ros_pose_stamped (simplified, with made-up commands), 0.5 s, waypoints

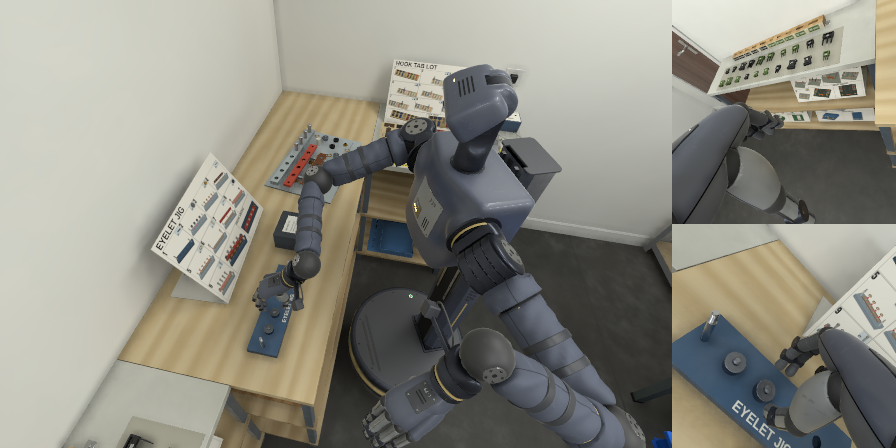R 554 69 66, 1 1 -100, 99 -16 1, 40, tips 15 19 125, 24 74 126, 7 74 125, -10 40 66, -21 39 60. L 328 442 316, 0 0 -100, -97 -26 0, 96, tips 15 12 123, 21 -106 124, 4 -106 125, -13 -107 122, -28 -104 102. Base. Camera 475 560 990, -13 -64 -76, -98 17 2
right_pose: {position: {x: 0.5541, y: 0.0688, z: 0.0660}, orientation: {x: -0.762, y: -0.648, z: -0.007, w: 0.002}}
right_gripper: {position: 0.0402}
right_thumb: {thumb_x: 0.0151, thumb_y: 0.0192, thumb_z: 0.1245}
right_index: {index_x: 0.0235, index_y: 0.0743, index_z: 0.1257}
right_middle: {middle_x: 0.0067, middle_y: 0.0745, middle_z: 0.1251}
right_ring: {ring_x: -0.0098, ring_y: 0.0399, ring_z: 0.0659}
right_little: {little_x: -0.0210, little_y: 0.0391, little_z: 0.0597}
left_pose: {position: {x: 0.3277, y: 0.4425, z: 0.3157}, orientation: {x: 0.793, y: -0.610, z: -0.001, w: 0.000}}
left_gripper: {position: 0.0960}
left_thumb: {thumb_x: 0.0151, thumb_y: 0.0120, thumb_z: 0.1231}
left_index: {index_x: 0.0211, index_y: -0.1057, index_z: 0.1242}
left_middle: {middle_x: 0.0040, middle_y: -0.1062, middle_z: 0.1253}
left_ring: {ring_x: -0.0126, ring_y: -0.1069, ring_z: 0.1215}
left_little: {little_x: -0.0282, little_y: -0.1044, little_z: 0.1022}
base: {forward: 0.0000, left: 0.0000, turn_left: 0.000}

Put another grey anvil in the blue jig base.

right_pose: {position: {x: 0.5223, y: -0.0172, z: 0.1165}, orientation: {x: -0.801, y: -0.598, z: -0.005, w: 0.001}}
right_gripper: {position: 0.0407}
right_thumb: {thumb_x: 0.0149, thumb_y: 0.0188, thumb_z: 0.1245}
right_index: {index_x: 0.0238, index_y: 0.0751, index_z: 0.1257}
right_middle: {middle_x: 0.0067, middle_y: 0.0746, middle_z: 0.1251}
right_ring: {ring_x: -0.0098, ring_y: 0.0398, ring_z: 0.0659}
right_little: {little_x: -0.0208, little_y: 0.0388, little_z: 0.0598}
left_pose: {position: {x: 0.3274, y: 0.4419, z: 0.3159}, orientation: {x: 0.793, y: -0.610, z: -0.001, w: 0.000}}
